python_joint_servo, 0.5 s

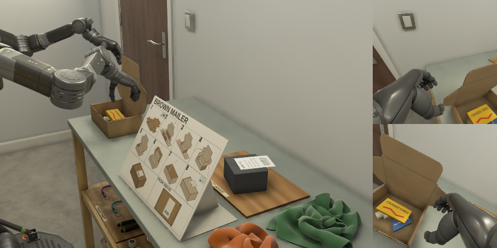R joints 64 50 -72 113 47 -65 70, 491 -153 996, 0 24 -97, 100 -1 0, 63, tips 15 7 124, 21 86 126, 4 85 125, -12 86 121, -27 88 109. L joints 51 42 -39 91 66 -62 41, 577 178 1053, -1 -56 -83, -100 1 0, 50, tips 15 -14 124, 21 -79 125, 4 -80 125, -13 -80 122, -27 -82 109. Torso joints 378. Base. Camera -54 -1701 1571, 43 81 -39, 88 -47 -1
right.servo_j([1.121, 0.880, -1.258, 1.970, 0.812, -1.141, 1.213])
right.gripper.move(0.063)
right.move_thumb(0.015, 0.007, 0.124)
right.move_index(0.021, 0.086, 0.126)
right.move_middle(0.004, 0.085, 0.125)
right.move_ring(-0.012, 0.086, 0.121)
right.move_little(-0.027, 0.088, 0.109)
left.servo_j([0.888, 0.730, -0.678, 1.590, 1.146, -1.082, 0.721])
left.gripper.move(0.050)
left.move_thumb(0.015, -0.014, 0.124)
left.move_index(0.021, -0.079, 0.125)
left.move_middle(0.004, -0.080, 0.125)
left.move_ring(-0.013, -0.080, 0.122)
left.move_little(-0.027, -0.082, 0.109)
torso.move(0.378)
base.move(0.000, 0.000, 0.000)

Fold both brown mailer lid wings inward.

right.servo_j([1.127, 0.984, -1.125, 1.678, 1.306, -0.837, 0.843])
right.gripper.move(0.064)
right.move_thumb(0.014, 0.007, 0.124)
right.move_index(0.021, 0.087, 0.126)
right.move_middle(0.004, 0.086, 0.125)
right.move_ring(-0.012, 0.086, 0.122)
left.servo_j([0.890, 0.727, -0.679, 1.585, 1.146, -1.083, 0.719])
